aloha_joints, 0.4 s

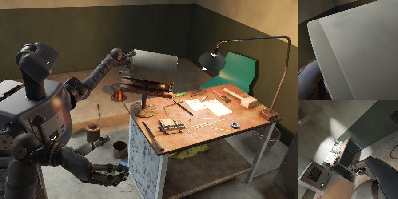R joints 62 44 -1 128 52 -92 116, 511 -251 643, 65 76 -10, 75 -65 -10, 96, tips 15 -12 123, 21 106 124, 4 106 125, -13 107 122, -28 104 102. L joints -34 47 89 104 30 -92 49, 166 785 346, 32 18 -93, 15 -98 -14, 17, tips 15 -30 125, 21 -63 126, 4 -62 125, -13 -63 122, -28 -65 109. Torso joints 728. Base. Camera 722 -706 1135, -23 81 -54, 94 32 7
[-0.588, 0.821, 1.552, 1.819, 0.528, -1.611, 0.861, 0.18, 0.015, -0.030, 0.125, 0.021, -0.063, 0.126, 0.004, -0.062, 0.125, -0.013, -0.063, 0.122, -0.028, -0.065, 0.109, 1.078, 0.765, -0.015, 2.225, 0.899, -1.608, 2.029, 1.00, 0.015, -0.012, 0.123, 0.021, 0.106, 0.124, 0.004, 0.106, 0.125, -0.013, 0.107, 0.122, -0.028, 0.104, 0.102, 0.728, 0.000, 0.000, 0.000]

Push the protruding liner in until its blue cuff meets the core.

[-0.638, 0.717, 1.795, 1.868, 0.668, -1.698, 0.683, 0.18, 0.015, -0.031, 0.125, 0.021, -0.064, 0.126, 0.004, -0.062, 0.125, -0.013, -0.063, 0.121, -0.028, -0.065, 0.109, 1.076, 0.765, -0.014, 2.226, 0.899, -1.607, 2.029, 1.00, 0.015, -0.012, 0.123, 0.021, 0.106, 0.124, 0.004, 0.106, 0.125, -0.013, 0.107, 0.122, -0.028, 0.104, 0.102, 0.728, 0.000, 0.000, 0.000]
